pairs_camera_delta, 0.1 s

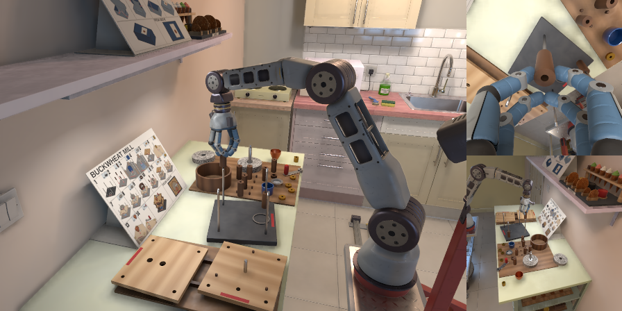R -28 -11 1158, 6 95 32, 84 -22 50, 20, tips 18 -17 147, 18 19 147, -18 6 143, -18 -7 143. Base. Camera 746, 1 -90 -43

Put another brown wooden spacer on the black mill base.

position x=+0 y=+4 z=+2 rotation rx=+0.0 ry=+0.0 rz=+0.1 grip=-15 thumb thumb_x=+0 thumb_y=+8 thumb_z=-3 index index_x=+0 index_y=-14 index_z=-5 middle middle_x=+0 middle_y=-2 middle_z=-1 ring ring_x=+0 ring_y=+1 ring_z=-1
